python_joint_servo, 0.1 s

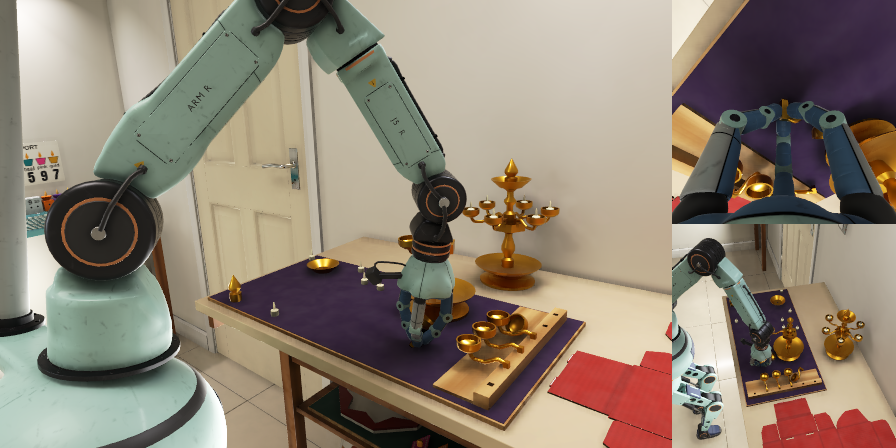R joints 37 30 113 20 36 -68, 335 -240 30, 0 14 -99, 97 25 3, 6, tips 0 -11 146, 10 6 147, -9 4 146. Torso joints 245. Base. Camera -299 -571 418, 76 60 -25, 60 -79 -6
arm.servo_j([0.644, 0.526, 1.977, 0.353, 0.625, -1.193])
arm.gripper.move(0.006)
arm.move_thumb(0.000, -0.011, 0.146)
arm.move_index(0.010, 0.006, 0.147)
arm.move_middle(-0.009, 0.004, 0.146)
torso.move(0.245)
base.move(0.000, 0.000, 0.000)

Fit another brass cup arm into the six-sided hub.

arm.servo_j([0.647, 0.516, 1.989, 0.356, 0.622, -1.198])
arm.gripper.move(0.000)
arm.move_thumb(0.000, -0.001, 0.141)
arm.move_index(-0.003, -0.002, 0.138)
arm.move_middle(0.003, -0.002, 0.139)
